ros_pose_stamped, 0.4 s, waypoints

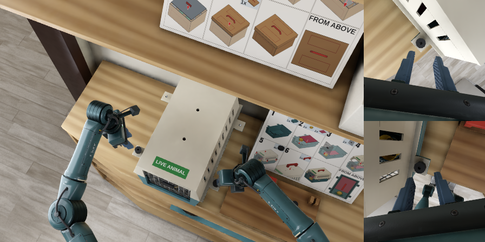R 520 110 1062, 2 27 -96, 44 -87 -24, 34. L 516 464 1101, 6 -28 -96, -82 -56 11, 34. Base. Camera 179 124 2248, 38 16 -91, 39 -92 0
right_pose: {position: {x: 0.5204, y: 0.1102, z: 1.0618}, orientation: {x: -0.965, y: -0.224, z: -0.038, w: 0.131}}
right_gripper: {position: 0.0344}
left_pose: {position: {x: 0.5163, y: 0.4644, z: 1.1007}, orientation: {x: 0.879, y: -0.455, z: 0.089, w: 0.111}}
left_gripper: {position: 0.0336}
base: {forward: 0.0000, left: 0.0000, turn_left: 0.000}

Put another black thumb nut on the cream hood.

right_pose: {position: {x: 0.5234, y: 0.0588, z: 1.0745}, orientation: {x: -0.866, y: -0.474, z: -0.093, w: 0.131}}
left_pose: {position: {x: 0.5006, y: 0.3862, z: 1.1532}, orientation: {x: 0.901, y: -0.387, z: 0.164, w: 0.108}}
base: {forward: 0.0000, left: 0.0001, turn_left: 0.000}
